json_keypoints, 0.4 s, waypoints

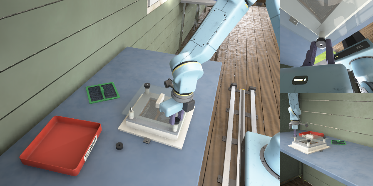R 418 0 98, 0 -1 -100, -54 -84 0, 26. Base. Camera 337 546 585, 31 -75 -58, -92 -38 0
{"arm": {"points": [417.7, 0.8, 217.6, 430.0, 19.4, 97.5, 405.4, -19.1, 97.7]}, "base": [0.0, 0.0, 0.000]}

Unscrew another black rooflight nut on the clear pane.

{"arm": {"points": [410.1, 3.8, 217.6, 437.9, 15.2, 97.5, 381.8, -8.4, 97.7]}, "base": [0.0, 0.4, 0.000]}
